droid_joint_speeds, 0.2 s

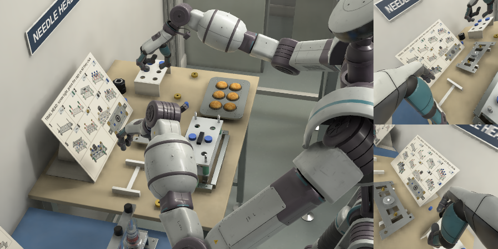R joints 53 40 -19 72 64 -73 -31, 819 -424 152, 3 3 -100, 83 55 4, 21, tips 24 30 133, 25 87 135, 8 54 93. L joints 54 33 -50 114 33 -85 41, 656 52 164, 0 1 -100, -96 27 0, 119, tips 22 14 152, 30 -130 153, 6 -130 155. Torso joints 554. Base. Camera 41 1201 1349, 28 -72 -64, -94 -35 -3

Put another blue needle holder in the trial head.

[0.32, -0.13, -0.03, -0.68, -0.24, 0.22, 0.02, 0.82, 0.000, 0.000, 0.000, 0.000, 0.000, 0.000, 0.000, 0.000, 0.000, 0.00, 0.00, 0.00, 0.00, 0.00, 0.00, 0.00, 0.00, 0.000, 0.000, 0.000, 0.000, 0.000, 0.000, 0.000, 0.000, 0.000, 0.000, 0.000, 0.000, 0.00]
